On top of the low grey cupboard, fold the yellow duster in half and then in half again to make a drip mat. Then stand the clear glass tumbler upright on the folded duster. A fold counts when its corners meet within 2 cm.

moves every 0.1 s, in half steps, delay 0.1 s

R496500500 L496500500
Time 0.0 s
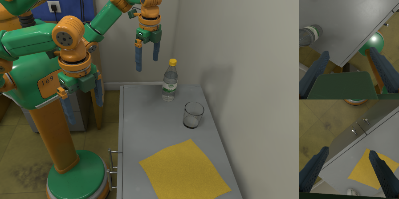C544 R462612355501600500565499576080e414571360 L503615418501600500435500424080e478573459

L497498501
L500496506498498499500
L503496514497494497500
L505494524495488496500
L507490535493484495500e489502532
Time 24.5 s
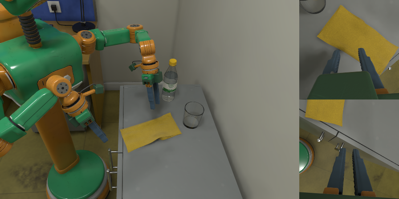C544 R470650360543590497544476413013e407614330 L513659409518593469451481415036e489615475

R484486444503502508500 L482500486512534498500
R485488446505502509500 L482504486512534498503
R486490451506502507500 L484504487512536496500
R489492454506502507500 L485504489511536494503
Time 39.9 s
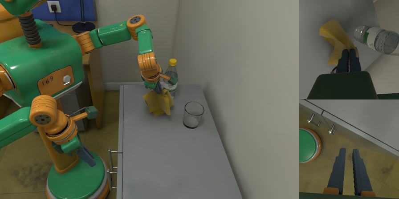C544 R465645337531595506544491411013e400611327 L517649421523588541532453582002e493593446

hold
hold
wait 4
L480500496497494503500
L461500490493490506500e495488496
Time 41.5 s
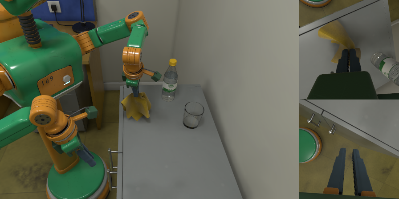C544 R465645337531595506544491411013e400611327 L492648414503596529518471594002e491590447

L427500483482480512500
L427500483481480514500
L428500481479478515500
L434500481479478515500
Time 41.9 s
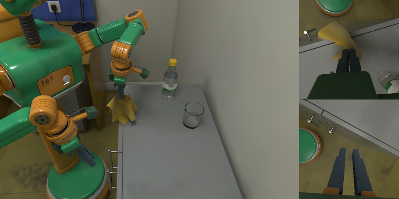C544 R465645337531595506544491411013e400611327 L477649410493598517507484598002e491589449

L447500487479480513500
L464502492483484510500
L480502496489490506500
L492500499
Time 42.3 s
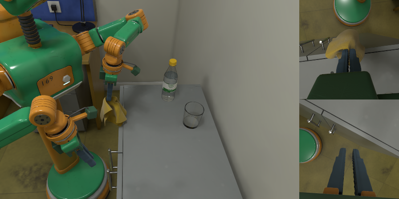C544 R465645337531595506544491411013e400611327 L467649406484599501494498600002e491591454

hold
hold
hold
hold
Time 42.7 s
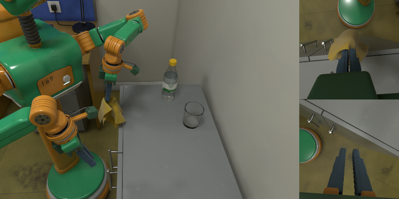C544 R465645337531595506544491411013e400611327 L466649406482598499493500600002e491591455

hold
hold
hold
hold
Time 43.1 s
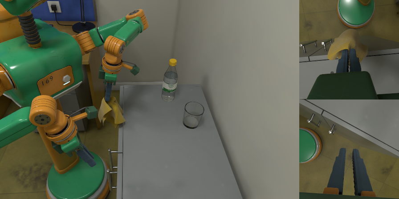C544 R465645337531595506544491411013e400611327 L466649406483598499493500600002e491591455

hold
hold
hold
hold
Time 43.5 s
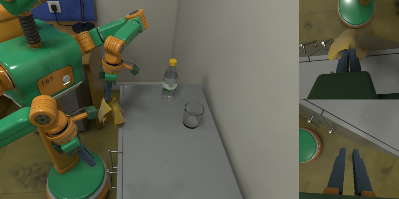C544 R465645337531595506544491411013e400611327 L466649406483598499493500600002e491591455

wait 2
L514502497500500489500
L530506491501500477500
L540508486500500468500
L543508485501500466500
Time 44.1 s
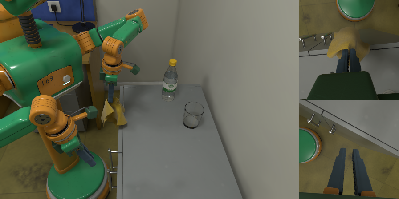C544 R465645338531595506544491411013e400611327 L470650405493600500493500600002e491590454

L545508486500500468500
L542506487501500470500
L534504490501500477500
L526504494501500483500
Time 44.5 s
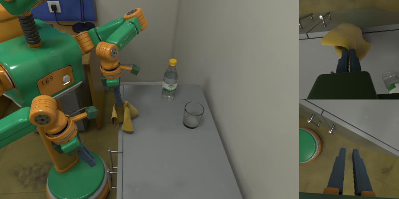C544 R465645337531595506544491411013e400611327 L479651402515599502493499600002e490587448

L514502497500500489500
hold
hold
hold
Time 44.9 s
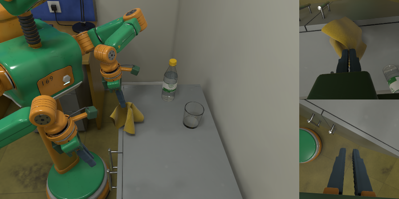C544 R465645337531595506544491411013e400611327 L482652401521598502493500600002e490587446

hold
L499500502
hold
L498500504
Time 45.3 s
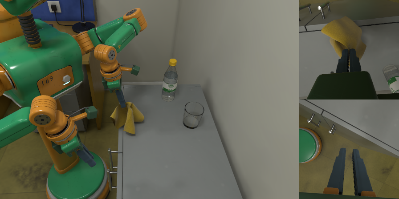C544 R465645337531595506544491411013e400611327 L482652401521598502493500600002e490587446

Le497496501
hold
hold
hold
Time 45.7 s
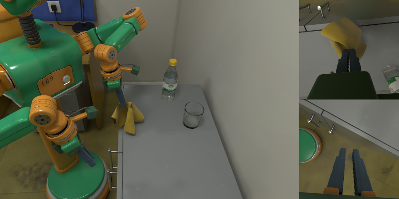C544 R465645337531595506544491411013e400611327 L482652402521598502493500600002e490586446

hold
hold
hold
hold
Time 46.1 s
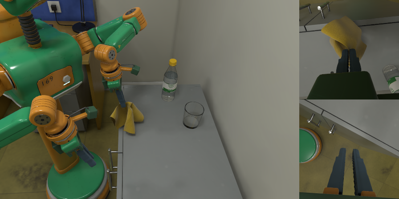C544 R465645337531595506544491411013e400611327 L482652402521598502493500600002e490586446

hold
hold
L496504500498490499500
L491510501498480499500
L488514502500476500500
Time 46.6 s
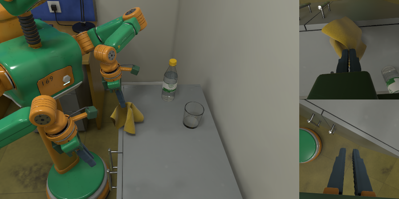C544 R465645337531595506544491411013e400611327 L482652401521598502488500599002e490586446

L487518501500474500500
L485522500500474500500
L483526499499474502500
L482532501499476502500
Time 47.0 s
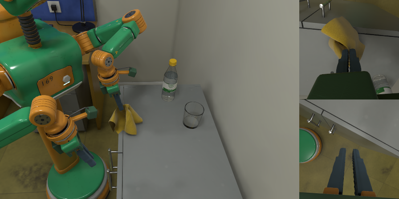C544 R465645337531595506544491411013e400611327 L479657401520598507468500595002e490587441

L482534501499480502500
L482534501498484504500
L485532500498488504500e502510486
L488528502498492504500e502508490
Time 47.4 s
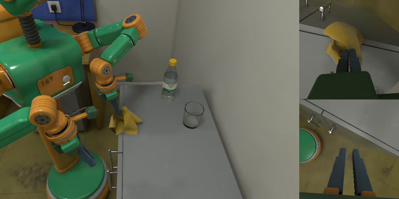C544 R465645337531595506544491411013e400611327 L476664401517598508457500590002e490589438

L491520501497494503500
L493510501
hold
hold
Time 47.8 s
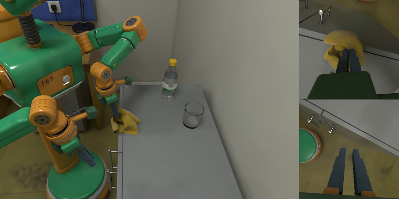C544 R465645337531595506544491411013e400611327 L475667401515599508454500589002e490590436

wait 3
R507504520503492499500 L497500503503502499500
R517510542504486495500 L494502504503504497500
R527518561506480492500 L491504505503506497500
R533524572508476492500 L490504509505508498500
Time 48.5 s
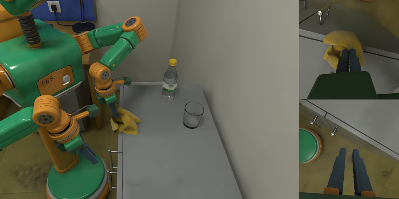C544 R468647343533594510550492414013e403613328 L474667401517598509456499590002e490590435

R537530578509474493500 L488506508506510496500
R536534580512474492500 L488506508506510496500
R536536582512474492500 L488508508506508496500
R536538582512474492500 L488508508506508496500
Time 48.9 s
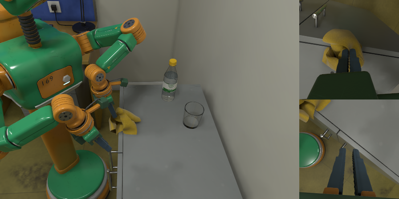C544 R475653358534591522564494424013e410618332 L472669403520597512462497592002e489590431

R536540580512474492500 L487508510506508496500
R534544579512472492500 L487506510506510496500
R533544576512472492500 L488506508506510496500
R532544574513470495500 L489508506506510496500
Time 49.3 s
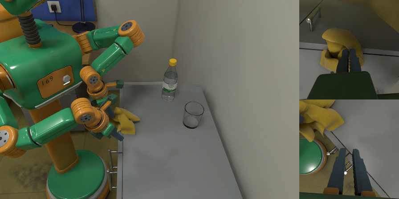C544 R482661373533588534576497435013e415623336 L470670404524596515467494594002e487590427

R530542569515470495500 L489508506504510495500
R526538558515470495500 L490506504504510495500
R518530544513474495500 L491502505506510496500
R511522531510478496500 L492500503505508498500
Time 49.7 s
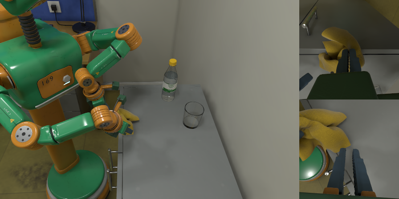C544 R488669387527583549588500453013e423628346 L468672405529594516474492596002e485591423

R505512515 L495500502
L497500501501502498500
R497498501501500498500
hold
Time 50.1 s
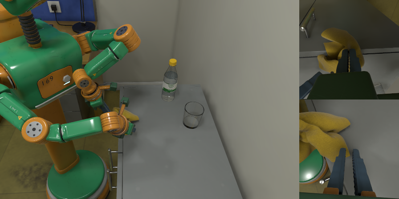C544 R490672391523580555592500461013e426629350 L467672405531594517477490597002e484591421

hold
hold
hold
R491512505500500500494
R485524511500500500487
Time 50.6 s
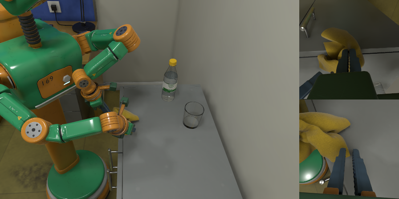C544 R490672391523580556592500461013e425629350 L468672405531593517477490597002e484591421

R485528511
R488526508
R491522505
R495518502
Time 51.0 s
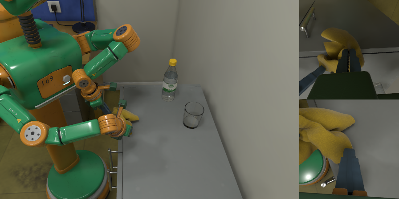C544 R488677393523580556592500461000e424632349 L467672405531593517477490597002e484591421

R497514501
R497510501
hold
hold
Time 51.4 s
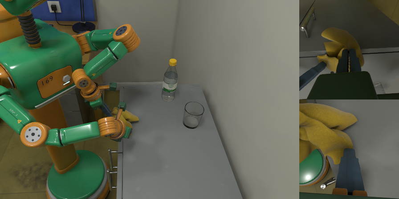C544 R488680393524579556592500461000e423633350 L467672405531593517477490597002e484591421

hold
R505506489497506501500 L504502495498500504500
R511506474497512501500 L508504490498500506500
R519506460499518502500 L515508485494502508500
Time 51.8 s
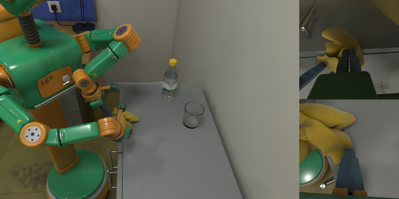C544 R489680392525580555591500459000e423633350 L468672405530594517477490597002e484591421

R523506455500522500500 L520510478491504511500
R526506452498524499500 L523512475490504513500
R525506454497522501500 L524512473492504514500
R524506453497522501500 L527514472491506516500
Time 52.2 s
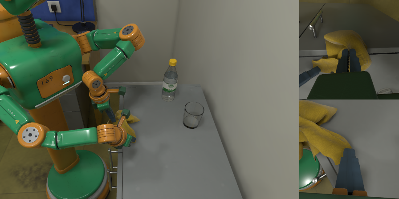C544 R493680383533579552584500446000e423633348 L472674401522597511480493598002e488593427

R524506453497522501500 L528514468489506517500
R524506453498522499500 L528514468489506517500
R522504457498522499500 L527512470489506515500
R517504464497518501500 L521510474492506514500
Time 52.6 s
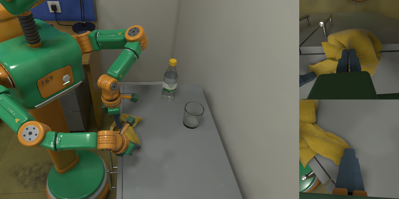C544 R498680374540579546575501434000e423631348 L478677394509599504485497599002e492598433

R513504475497512501500 L517508481494504508500
R506504485 L509504489496502505500
R500504494498504499500
hold
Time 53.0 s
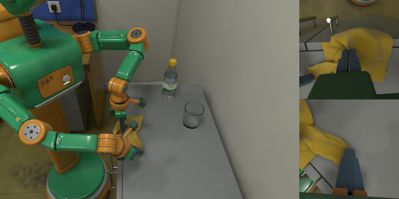C544 R501680370542580543571501429000e424630349 L482678391503600500487500599002e494601436

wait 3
L498500499
hold
hold
L498500499
hold
hold
L500500500501500498528
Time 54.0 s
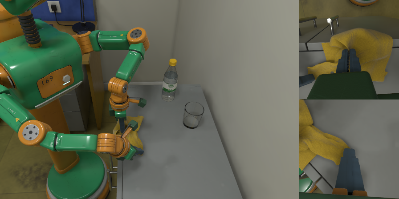C544 R501680370543579543570500429000e424630348 L482678391503600500487500599002e494601436

L500498500
hold
L498494499
L499480502e498484506
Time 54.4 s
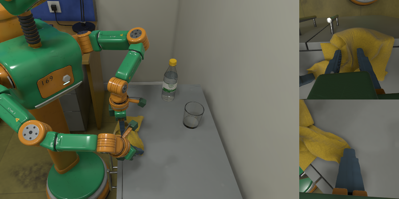C544 R501680370543579543570500429000e424630348 L482678391504600501487500599030e493600435

L503468508500502500500e497480512
L512460522499504502500e501480535
L521462539499504502496
L529478551501504503493
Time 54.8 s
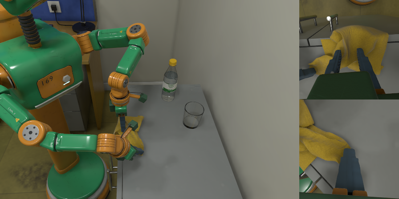C544 R501680370543579543570500429000e424630348 L483672393504600500489500599030e493597439

L531496556500504504494
L527508550500504504500
L521510539501504503500
L511506522
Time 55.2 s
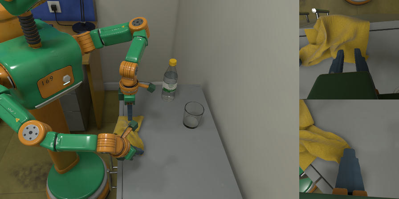C544 R501680370543579543570500429000e424630348 L489670404500600499491501600020e494598453

hold
hold
hold
L493518497
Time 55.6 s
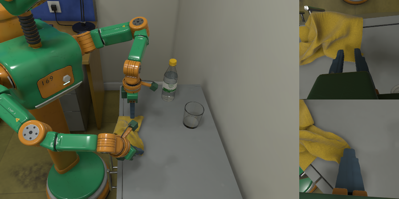C544 R501680370543580543570500429000e424630348 L490671406500600500492500600020e494599456

L490536494
L490542494
L492536494
L494530498
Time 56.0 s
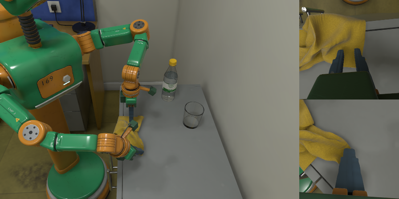C544 R501680370543580543570500429000e424630348 L489676405500600500492500600020e495601453

L496524500
L498518499e502502496
L498512499e500498494
hold
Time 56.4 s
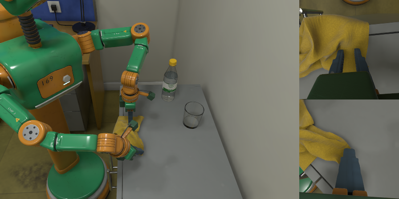C544 R501680370543580543570500429000e424630348 L488682405500600500492500600020e495603452

hold
hold
L501506513
L506506526
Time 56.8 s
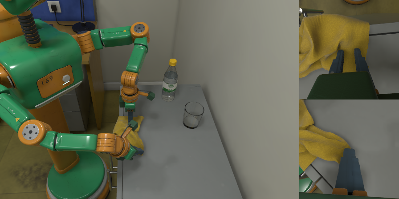C544 R501680370543579542570500428000e424630348 L488682405501600500492500600020e495603451

L510506539
L510506545
L510506545e493520549
L509504541
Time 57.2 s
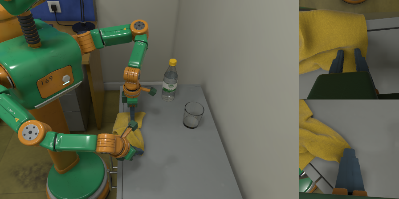C544 R501680369543579543570500429000e424630348 L490682412501600499492501600020e494604459

L506504533
L505504526
L502504516
hold
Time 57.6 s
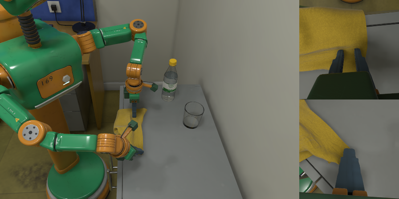C544 R501680370543579543570500429000e424630348 L492682418500600499492501600020e492607466

hold
hold
R489504511497498501500 L495504517501504503500
R477504523497496501500 L490504529502508505500
R467504532498494499500 L485504537501512507500
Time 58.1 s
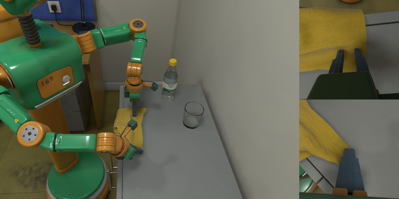C544 R500680371543580543571500429000e423630348 L492682420500600499494501600020e492607468

R463504537500492500500 L482504543503516510500
R459504542499490502500 L481504546503516510500
R459504542499490502500 L482504544503516510500
R461504538499492502500 L484504543503514508500
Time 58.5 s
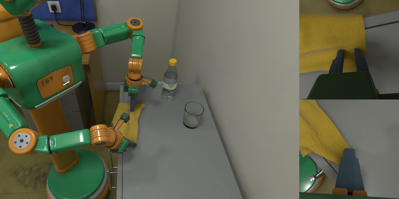C544 R493680379541580545574499433000e418634344 L488682428494600499505501600020e488609476

R466504536501492503500 L486504540503514508500
R473504530 L486504533503512508500
R478504521499494502500 L489504526504508506500
R487504512 L493504517
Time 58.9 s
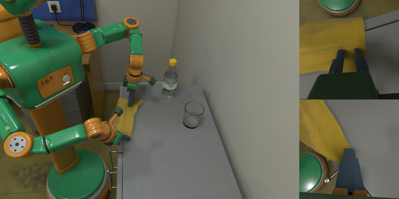C544 R487680385539580547577500436000e415636342 L486682434489599500514501599020e483612483

hold
R496504500
hold
hold
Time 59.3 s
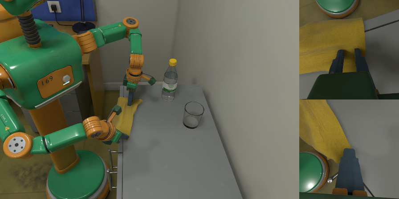C544 R486680386538580547578500438000e415636342 L486682435488599501514501599020e483612484

hold
hold
hold
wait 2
R509504489 L510504491502500496500
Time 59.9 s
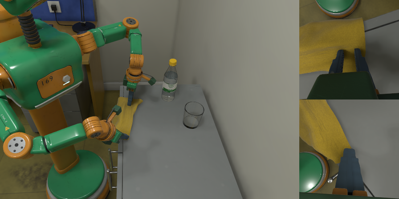C544 R486680386538580547578500438000e414636341 L486682435488599501514501599020e483612484

R521504476497500503500 L524506479500500489500
R532504464496502505500 L537506468499500482500
R537504457494504504500 L546506461497500477500
R535504456494508504500 L551504460497502477500
